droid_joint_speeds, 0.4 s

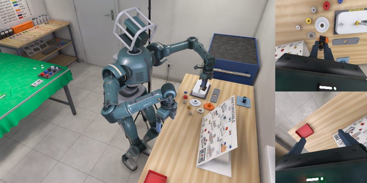R joints 89 44 -64 91 89 -115 46, 487 -252 312, 0 0 -100, 0 100 0, 110. L joints 103 68 -102 109 95 -90 38, 421 329 200, -1 1 -100, 4 100 1, 19. Torso joints 411. Base. Camera 847 -817 1037, -55 56 -61, 73 68 -3

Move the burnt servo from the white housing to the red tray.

[0.00, -0.01, 0.00, 0.00, 0.00, 0.00, 0.01, 0.00, 0.00, 0.00, 0.00, -0.01, 0.00, 0.00, -0.01, 1.00, 0.000, 0.015, -0.023, -0.278]
